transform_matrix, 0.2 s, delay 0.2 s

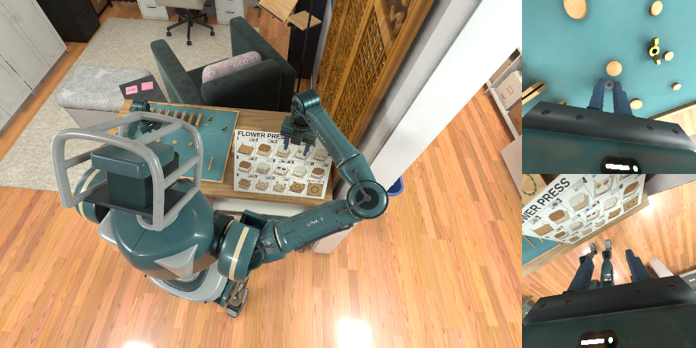R 420 -246 1242, 0 0 -100, -1 -100 0, 58. L 514 502 879, 0 0 -100, -85 53 0, 16. Base. Camera -124 -315 1952, 49 17 -85, 35 -94 1
right matrix: 1.000 -0.011 0.004 0.420 -0.011 -1.000 0.004 -0.246 0.004 -0.004 -1.000 1.242; gripper: 0.058
left matrix: -0.528 -0.849 -0.001 0.514 -0.849 0.528 0.001 0.502 0.000 0.001 -1.000 0.879; gripper: 0.016
base: 0.000 0.000 0.000

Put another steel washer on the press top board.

right matrix: 1.000 -0.011 0.003 0.421 -0.011 -1.000 0.004 -0.245 0.003 -0.004 -1.000 1.243
left matrix: -0.591 -0.805 0.048 0.505 -0.805 0.593 0.038 0.493 -0.059 -0.016 -0.998 0.928; gripper: 0.010
